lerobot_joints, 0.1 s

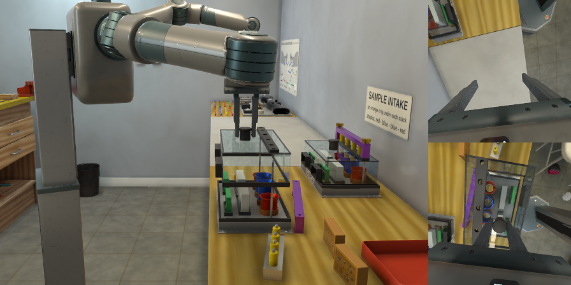R joints 70 69 -70 139 86 -96 2, 405 -326 240, 0 1 -100, -92 39 0, 37. L joints 111 28 -123 66 116 -78 93, 750 274 327, 0 0 -100, -89 46 0, 128. Torso joints 864. Base. Camera -164 -1388 483, 39 89 -22, 92 -40 0
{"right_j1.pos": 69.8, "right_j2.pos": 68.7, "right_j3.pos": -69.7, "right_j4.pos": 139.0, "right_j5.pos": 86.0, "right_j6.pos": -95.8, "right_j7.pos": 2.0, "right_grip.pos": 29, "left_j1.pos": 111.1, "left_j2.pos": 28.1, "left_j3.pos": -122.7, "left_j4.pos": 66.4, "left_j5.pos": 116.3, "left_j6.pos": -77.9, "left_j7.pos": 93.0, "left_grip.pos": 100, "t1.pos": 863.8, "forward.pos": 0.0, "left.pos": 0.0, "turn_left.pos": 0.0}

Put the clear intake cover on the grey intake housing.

{"right_j1.pos": 67.0, "right_j2.pos": 68.7, "right_j3.pos": -71.0, "right_j4.pos": 139.0, "right_j5.pos": 82.3, "right_j6.pos": -94.0, "right_j7.pos": 1.8, "right_grip.pos": 0, "left_j1.pos": 111.1, "left_j2.pos": 28.2, "left_j3.pos": -122.7, "left_j4.pos": 66.5, "left_j5.pos": 116.3, "left_j6.pos": -77.9, "left_j7.pos": 93.0, "left_grip.pos": 100, "t1.pos": 864.0, "forward.pos": 0.0, "left.pos": 0.0, "turn_left.pos": 0.0}
